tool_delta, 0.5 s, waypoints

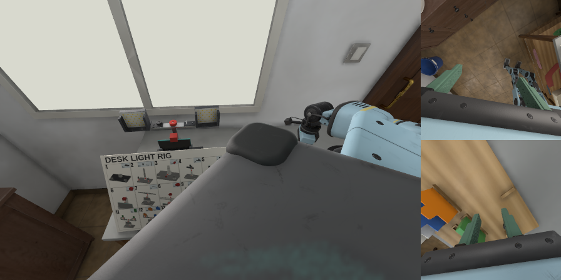R 407 518 485, 0 100 0, 37 0 93, 42. L -559 226 -229, 0 100 0, 66 0 75, 110. Base. Head -49 43. Camera 1440, 0 68 73, 100 0 0

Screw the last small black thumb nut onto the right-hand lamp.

R395533566500500468500 L500500500 B500500500
